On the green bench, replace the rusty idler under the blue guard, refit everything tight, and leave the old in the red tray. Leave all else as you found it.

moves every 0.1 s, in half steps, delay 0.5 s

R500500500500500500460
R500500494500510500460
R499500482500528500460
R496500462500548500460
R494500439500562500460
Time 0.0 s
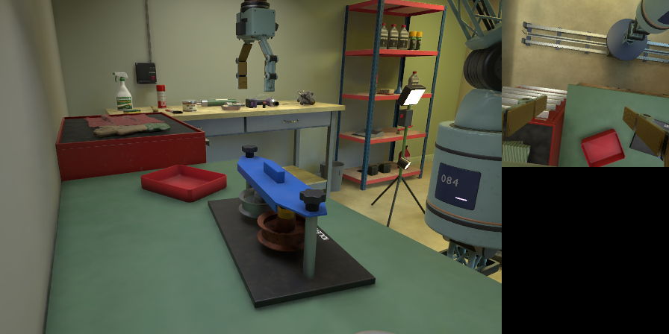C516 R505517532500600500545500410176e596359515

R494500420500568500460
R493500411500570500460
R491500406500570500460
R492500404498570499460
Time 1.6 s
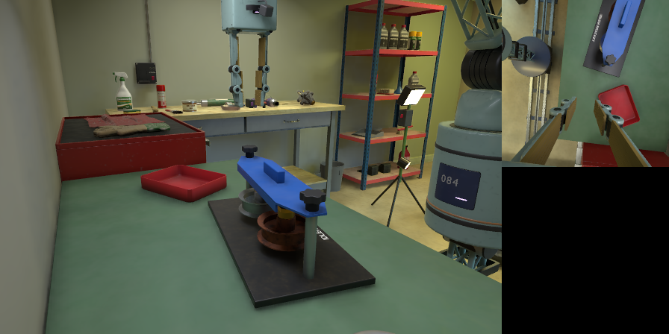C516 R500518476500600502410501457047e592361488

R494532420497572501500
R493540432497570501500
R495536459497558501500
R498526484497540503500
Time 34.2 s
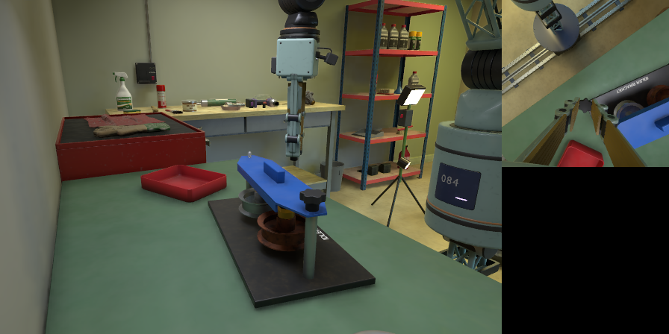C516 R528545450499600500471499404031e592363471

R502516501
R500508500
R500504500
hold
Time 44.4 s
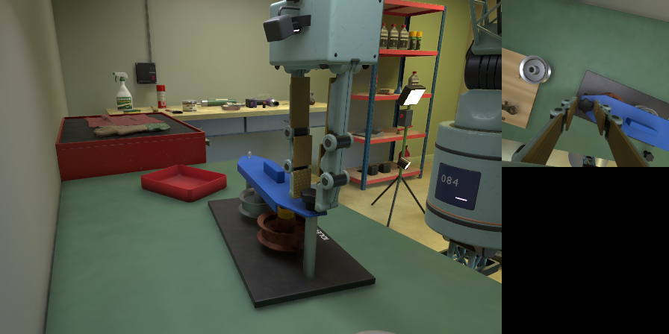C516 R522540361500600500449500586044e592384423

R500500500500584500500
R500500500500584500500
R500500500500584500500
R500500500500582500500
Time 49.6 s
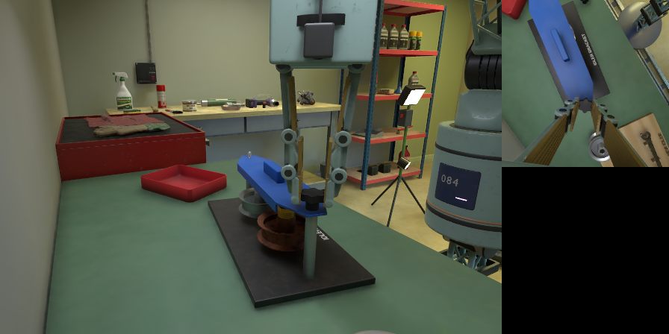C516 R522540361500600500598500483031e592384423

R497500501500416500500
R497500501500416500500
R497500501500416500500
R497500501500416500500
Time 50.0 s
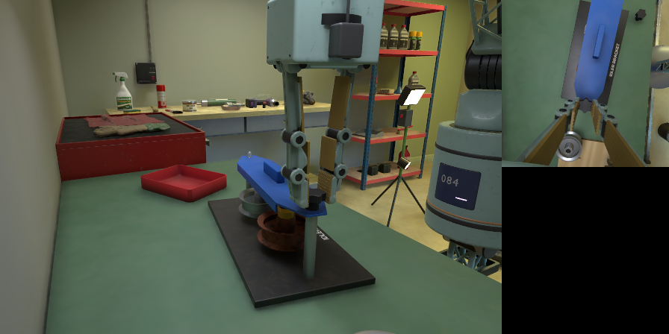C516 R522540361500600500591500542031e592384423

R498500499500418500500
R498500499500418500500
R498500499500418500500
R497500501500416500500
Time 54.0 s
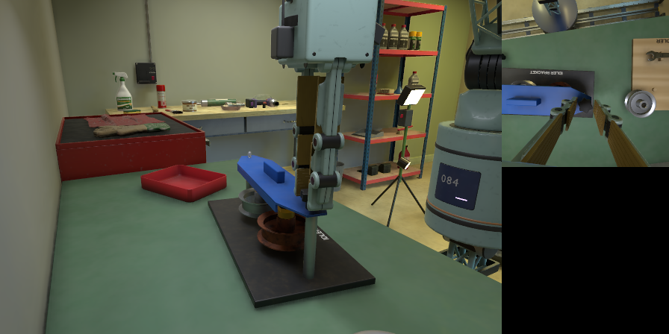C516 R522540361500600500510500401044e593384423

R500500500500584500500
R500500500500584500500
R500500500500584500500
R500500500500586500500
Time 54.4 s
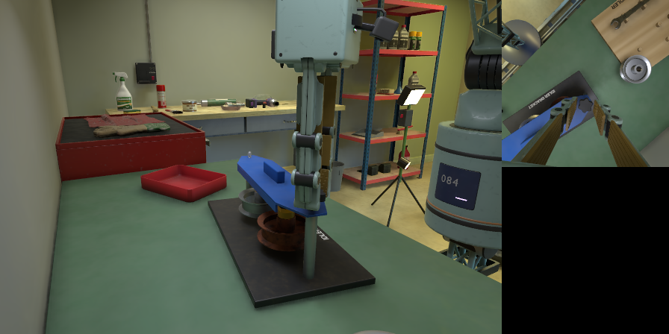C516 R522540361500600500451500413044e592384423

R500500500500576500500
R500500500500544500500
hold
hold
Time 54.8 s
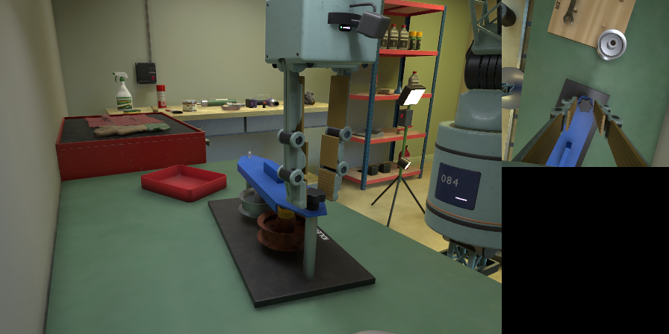C516 R522540361500600500409500458044e592384423

hold
R500500500500500500460
R500500500500500500460
R500500500500500500460
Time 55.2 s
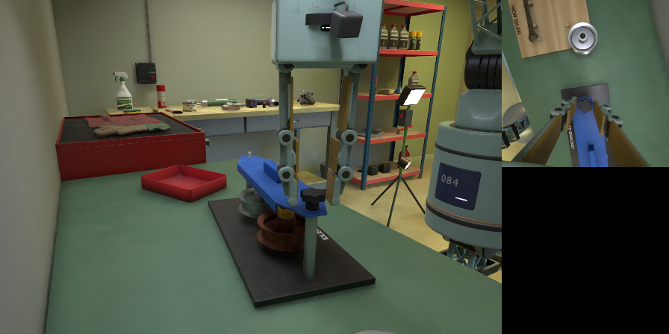C516 R522540361500600500400500500044e592384423

R500500500500500500460
R498500499500500500490
R498500499500500500490
R498500499500500500490
hold
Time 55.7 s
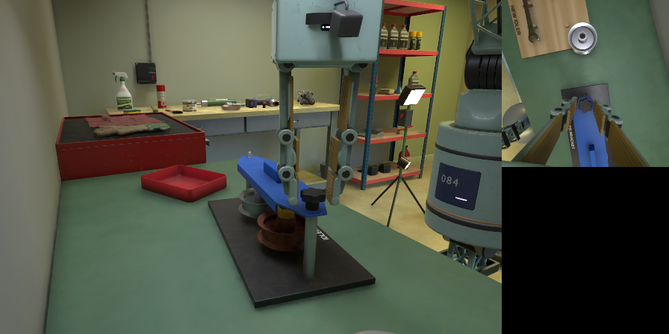C516 R522540361500600500400500500042e592384423

R498500499500490500500
R498500499500458500500
R498500499500428500500
R498500499500416500500
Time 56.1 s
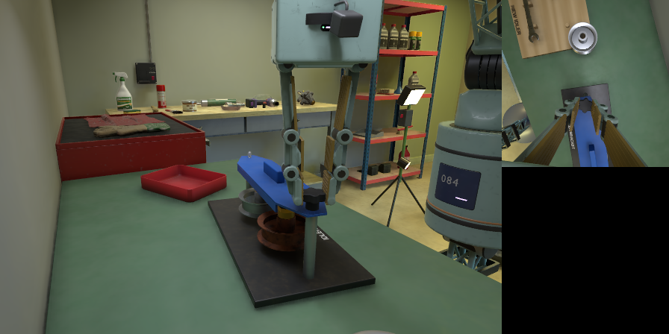C516 R522540361500600500400500499031e592384423

R500500500500414500500
R500500500500414500500
R500500500500414500500
R500500500500414500500
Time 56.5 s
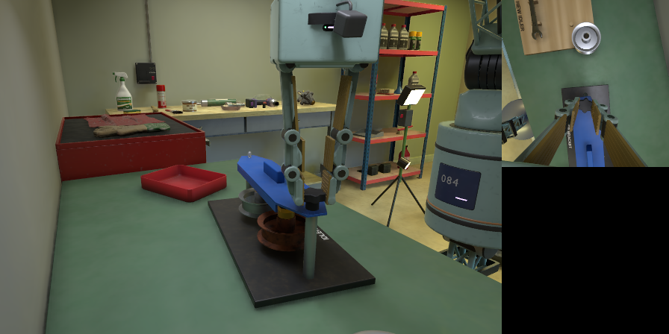C516 R522540361500600500401500487031e592384423

R500500500500416500500
R500500500500416500500
R500500500500416500500
R500500500500416500500
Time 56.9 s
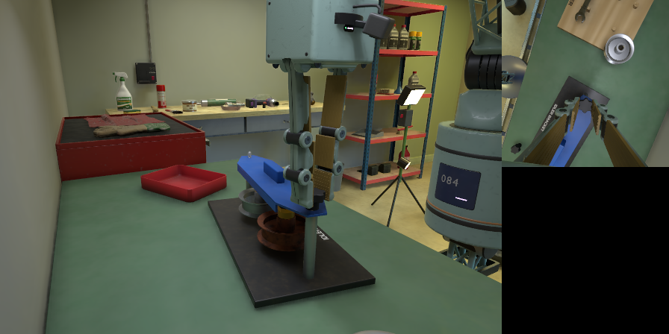C516 R522540361500600500426500433031e592384423

R500500500500416500500
R500500500500414500500
R500500500500414500500
R500500500500416500500
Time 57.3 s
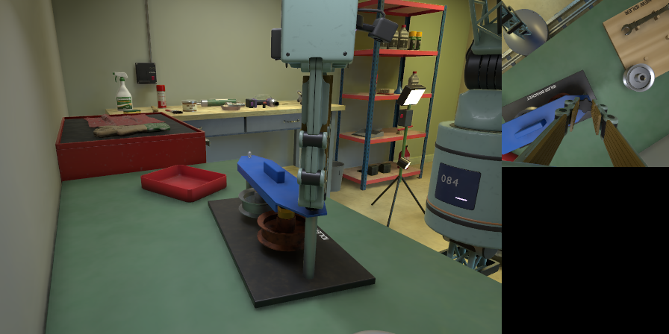C516 R522540361500600500479500402031e593384423

R500500500500416500500
R500500500500416500500
R500500500500414500500
R500500500500416500500
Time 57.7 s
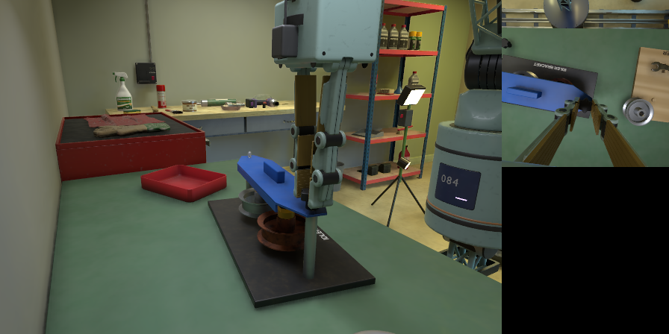C516 R522540361500600500540500408031e593384423

R500500500500416500500
R500500500500416500500
R499500502500416500500
R499500502500414500500
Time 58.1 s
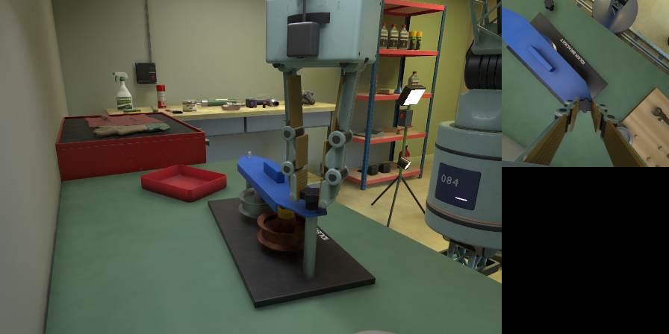C516 R522540361500600500582500442031e593384423

R500500500500414500500
R500500500500416500500
R500500500500416500500
R497500501500416500500
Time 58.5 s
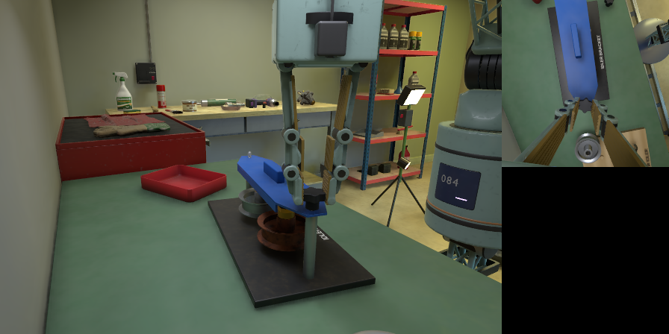C516 R522540361500600500600500508031e593384423

R497500501500414500500
R498500499500414500500
R498500499500416500500
R498500499500416500500
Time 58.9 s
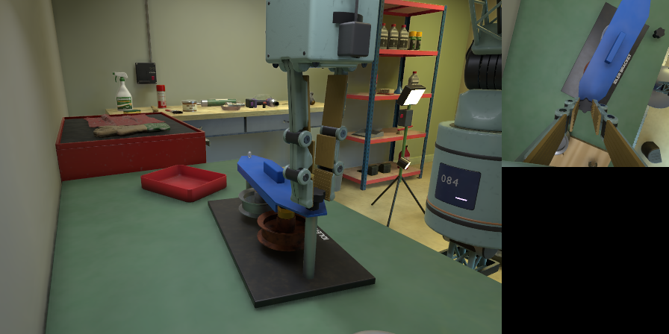C516 R522540361500600500576500564031e592384423

R498500499500414500500
R498500499500414500500
R498500499500432500513
R498500499500464500500
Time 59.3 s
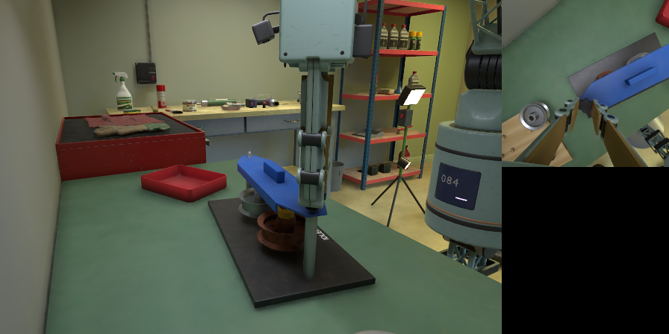C516 R522540361500600500532500595031e592384423

hold
hold
hold
hold
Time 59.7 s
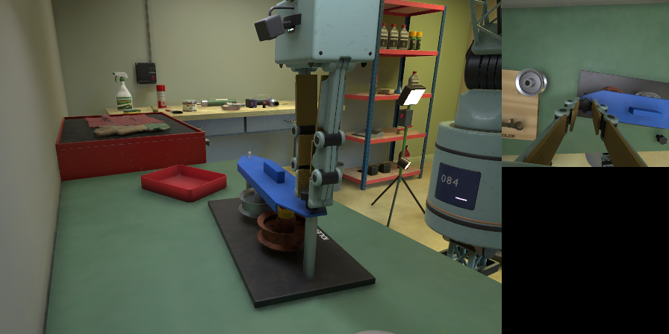C516 R522540361500600500471500596031e592384423

R500500500500516500500
R500500500500548500500
R500500500500574500500
R500500500500584500500
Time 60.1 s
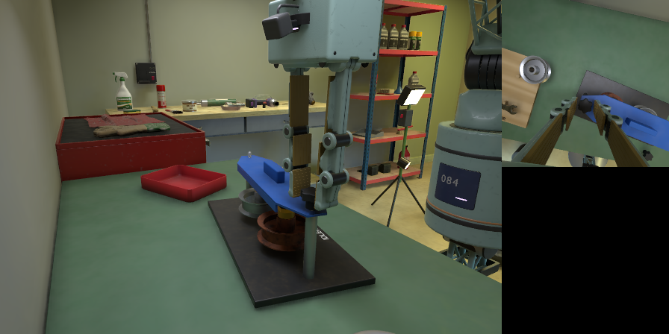C516 R522540361500600500449500586044e592384423

R500500500500586500500
R500500500500584500500
R500500500502584501500
R500500500502584501500
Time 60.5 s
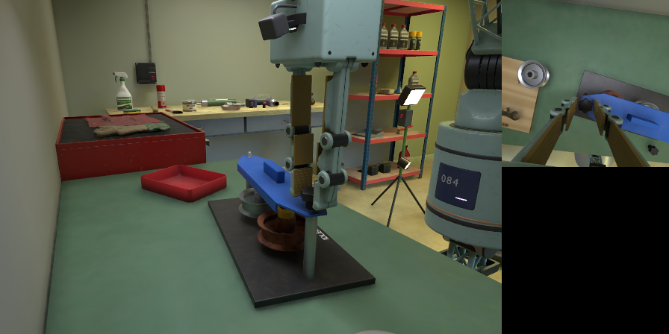C516 R522540361500600500463500593044e592384423

R500500500500584500500
R500500500500584500500
R500500500500586500500
R500500500500586500500
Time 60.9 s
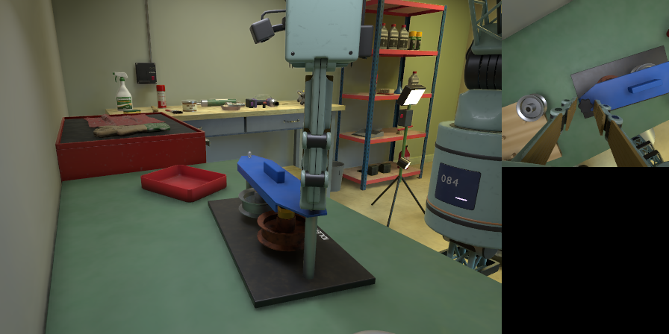C516 R522540361500600500523500597044e592384423

R500500500500584500500
R500500500500584500500
R500500500500584500500
R500500500500584500500
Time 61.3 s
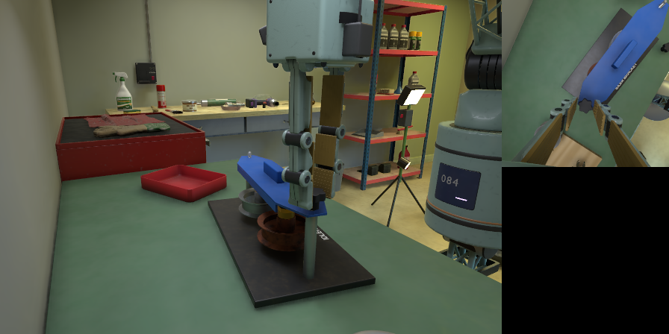C516 R522540361500600500575500566044e592384423

R500500500500584500500
R500500500500586500500
R500500500500586500500
R500500500500584500500
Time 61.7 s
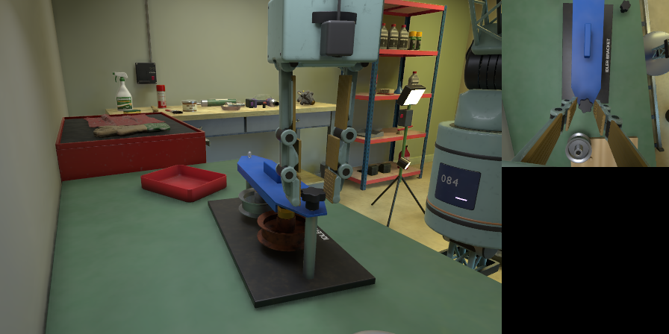C516 R522540361500600500598500517044e592384423

R500500500500584500500
R500500500500584500500
R500498500500586500500
R500500500500586500500
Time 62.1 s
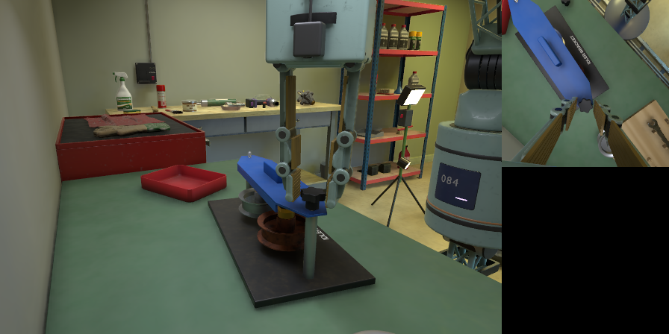C516 R522540361500600500587500450044e592384423

R500500500500584500500
R500500500500584500500
R500500500500584500500
R500500500500584500500
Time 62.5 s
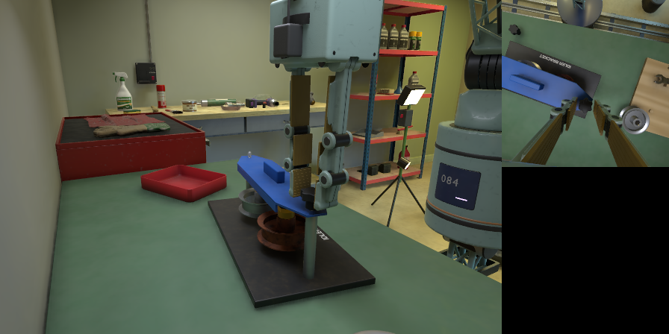C516 R522540361500600500542500409044e593384423

R500500500500586500500
R500500500500586500500
R500500500500584500500
R500500500500584500500
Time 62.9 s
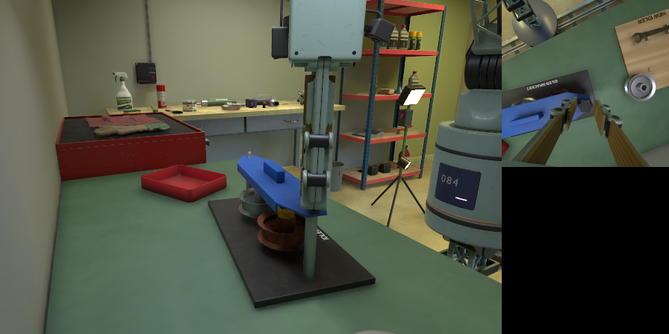C516 R522540361500600500481500402044e593384423

R500500500500584500500
R500500500500584500460
R500500500500564500460
R500500500500530500460
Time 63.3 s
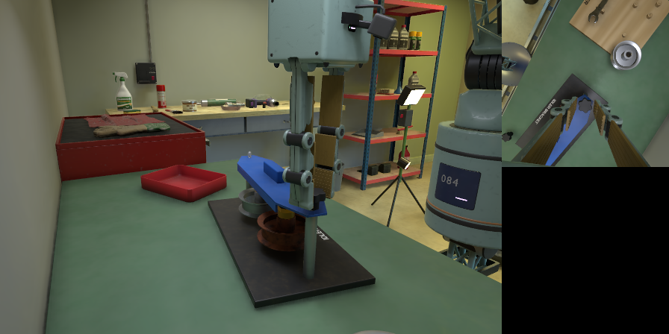C516 R522540361500600500427500432044e593384423

R500500500500506500465
hold
hold
hold
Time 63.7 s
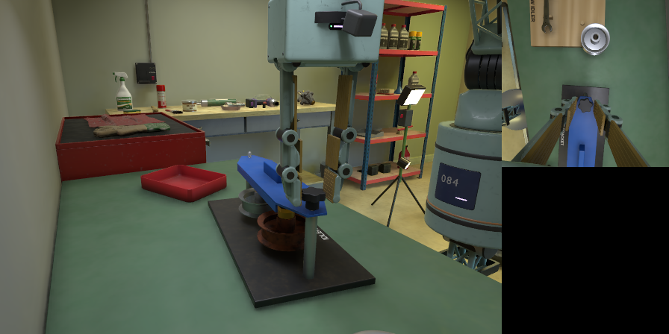C516 R522540361500600500401500486044e593384423

R500500500500478500500
R500500500500446500500
R500500500500424500500
R498500499500418500500
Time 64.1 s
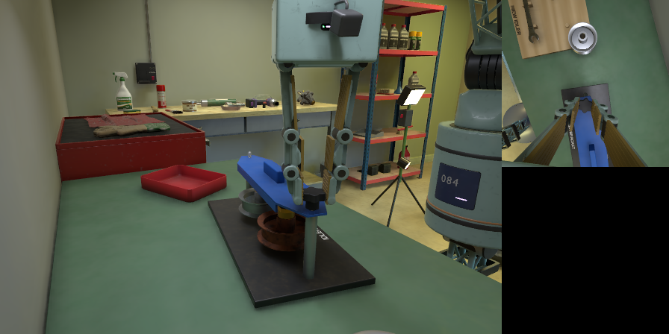C516 R522540361500600500400500500031e592384423

R500500500500418500500
R500500500500418500500
R500500500500416500500
R500500500500418500500
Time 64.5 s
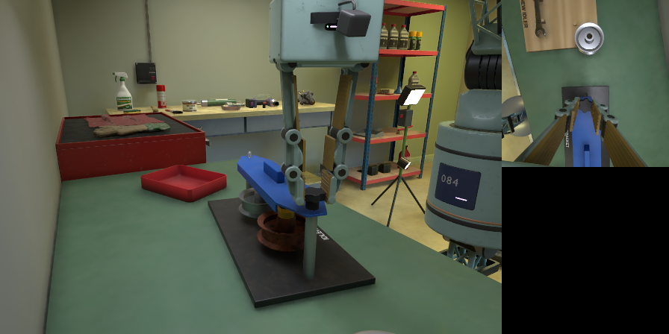C516 R522540361500600500402500482031e592384423

R500500500500418500500
R500500500500418500500
R500500500500418500500
R500500500500418500500
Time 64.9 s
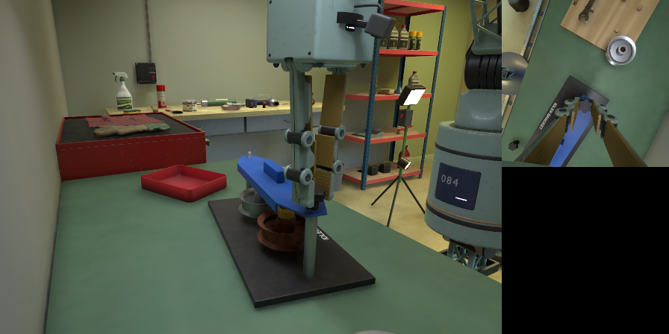C516 R522540361500600500424500435031e593384423

R500500500500416500500
R500500500500418500500
R500500500500416500500
R500498500500418500500
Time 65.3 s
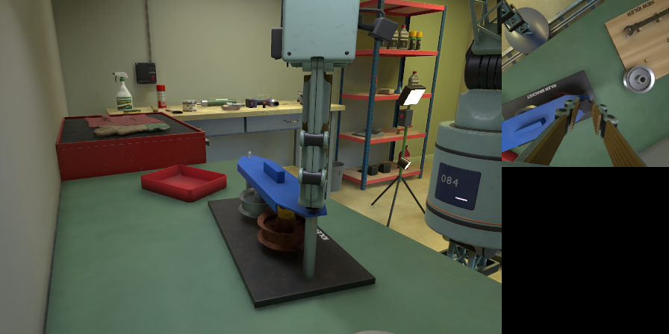C516 R522540361500600500474500403031e593384423

R500498500500418500500
R500498500500416500500
R500496500500418500500
R500496500500418500500
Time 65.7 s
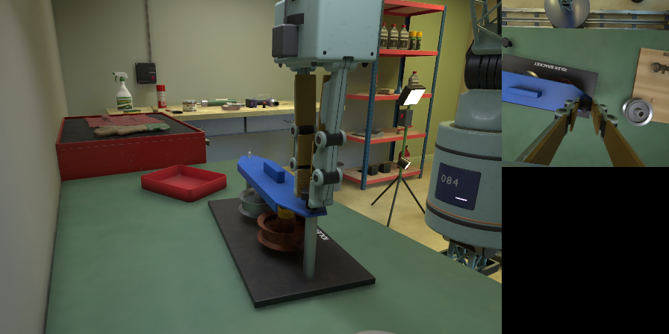C516 R522540361500600500534500406031e593384423

R500494500500438500500
R500494500500470500500
hold
hold
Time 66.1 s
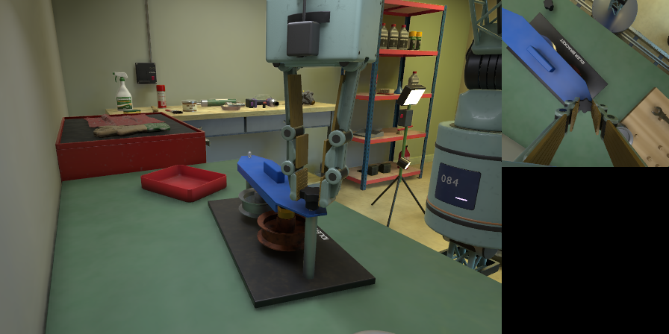C516 R522540361500600500586500448031e593384423

R500494500500468500500
R500494500500434500500
R500494500500416500500
R500494500500416500500
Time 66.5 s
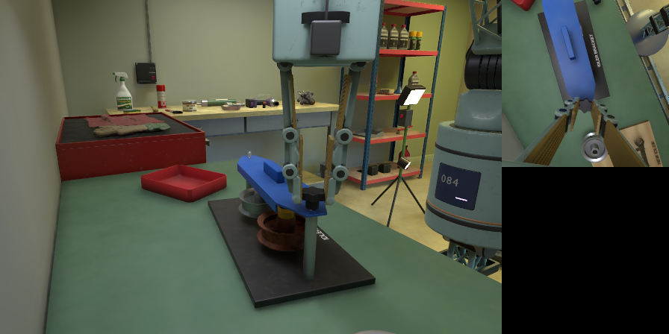C516 R522540361500600500599500488031e593384423

R500494500500418500500
R500494500500418500500
R498494499500416500500
R498494499500418500500
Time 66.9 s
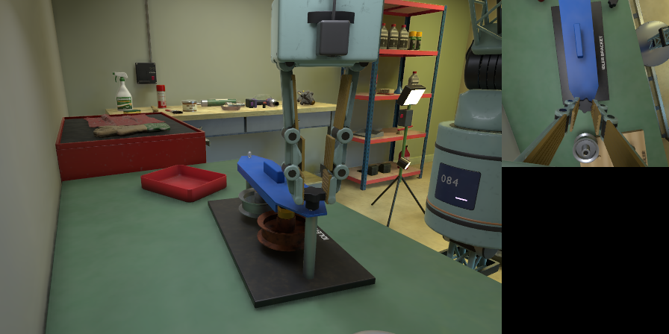C516 R522540361500600500599500512031e593384423

R498494499500420500500
R498494499500444500500
hold
R500500500500496500500
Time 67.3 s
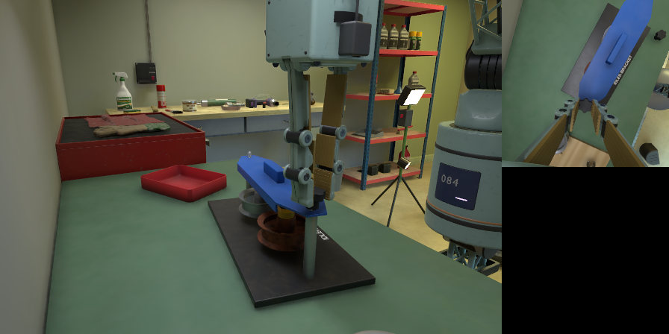C516 R522540361500600500580500560031e593384423

hold
hold
R500494500
R500484500
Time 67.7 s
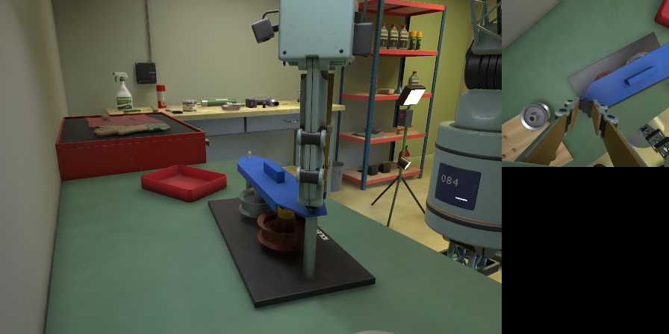C516 R522539361500600500530500595031e593384423

R507472503500514500500
R520470504499532502500
R540476508500552500500
R557488508502568501500
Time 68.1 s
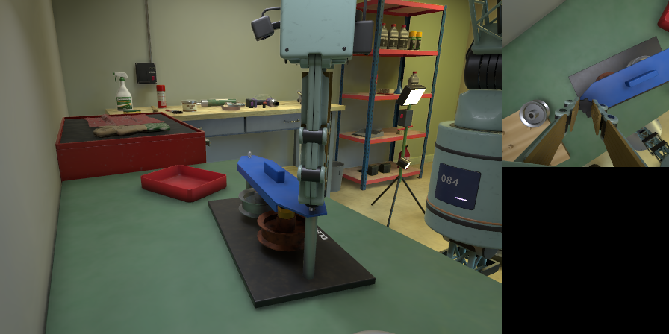C516 R522539361500600500528500596031e593383423

R569502511503576499500
R578508510501576498500
R577520512501576498500
R575530513502576496500
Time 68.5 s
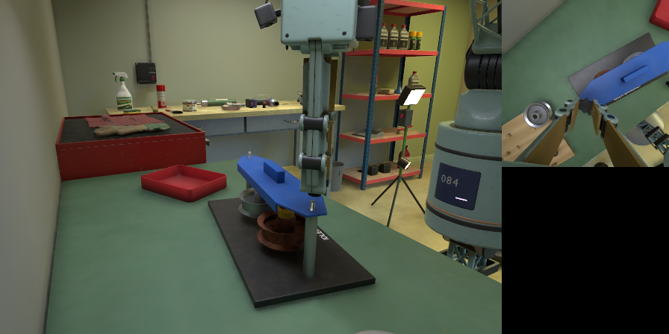C516 R524534361500600499539501592031e595380425

R567544510502578496500
R559558509500580496500
R549570507499582497500
R536576506498582499500
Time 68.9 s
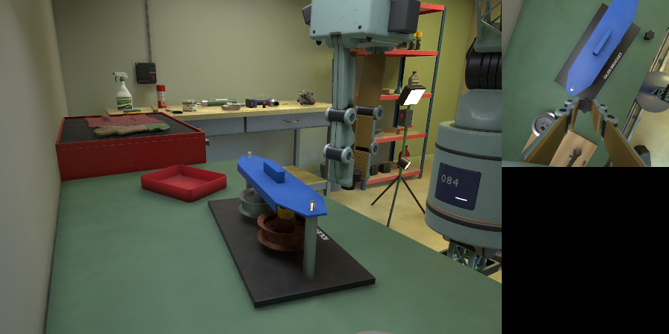C516 R535533363499600500575501566031e604374427

R526576504500580500500
R518580503501580498500
R511574500498570499500
R506562502498554499500
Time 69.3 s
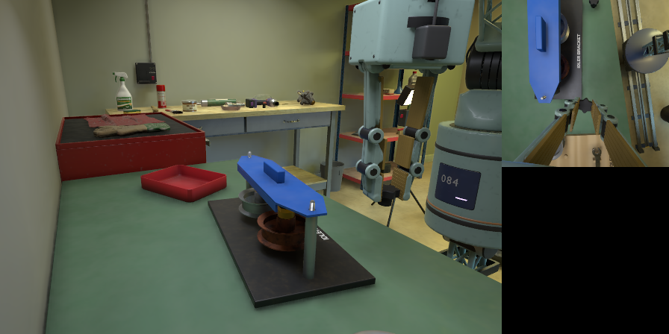C516 R552542366499600500600501508031e608372425

R504544502497534501500
R500534500
R500522500500502500500
R500514500
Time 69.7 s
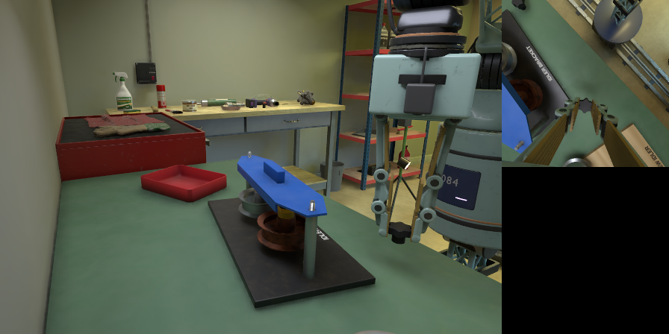C516 R557556366500600500590501457031e605379418

R500508500
hold
hold
R500500500500500500513
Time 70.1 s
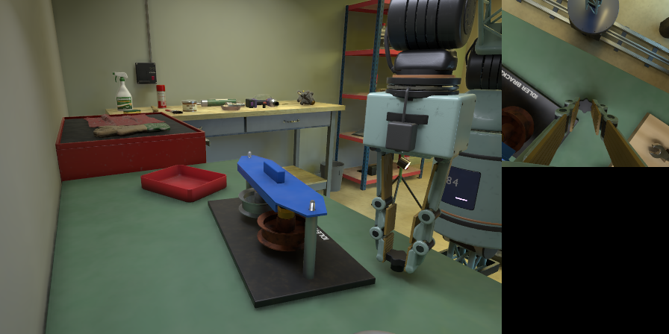C516 R558569367500600500570500429031e601385413

hold
hold
hold
hold
